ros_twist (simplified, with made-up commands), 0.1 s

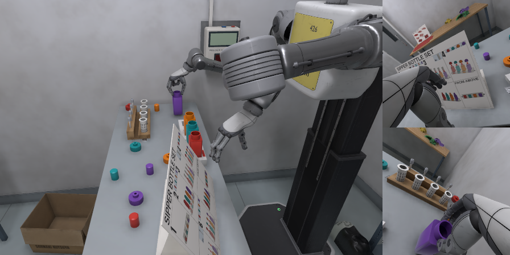R 522 -534 143, 0 0 -100, 98 -17 0, 34, tips 14 25 134, 26 75 136, 7 75 135, -11 43 66. L 403 139 207, 0 0 -100, -94 -34 0, 104, tips 9 10 133, 25 -112 135, 6 -113 135, -11 -113 131. Base. Camera 623 790 696, -12 -85 -51, -99 14 1

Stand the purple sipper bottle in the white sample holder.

right_twist: {linear: {x: -0.004, y: 0.000, z: 0.111}, angular: {x: 0.00, y: 0.00, z: 0.00}}
right_gripper: {position: 0.019}
right_thumb: {thumb_x: 0.000, thumb_y: 0.000, thumb_z: 0.000}
right_index: {index_x: 0.000, index_y: 0.000, index_z: 0.000}
right_middle: {middle_x: 0.000, middle_y: 0.000, middle_z: 0.000}
right_ring: {ring_x: 0.000, ring_y: 0.005, ring_z: -0.009}
left_twist: {linear: {x: 0.000, y: 0.000, z: 0.000}, angular: {x: 0.00, y: 0.00, z: 0.00}}
left_gripper: {position: 0.104}
left_thumb: {thumb_x: 0.000, thumb_y: 0.000, thumb_z: 0.000}
left_index: {index_x: 0.000, index_y: 0.000, index_z: 0.000}
left_middle: {middle_x: 0.000, middle_y: 0.000, middle_z: 0.000}
left_ring: {ring_x: 0.000, ring_y: 0.000, ring_z: 0.000}
cmd_vel: {linear: {x: 0.000, y: 0.000}, angular: {z: 0.00}}
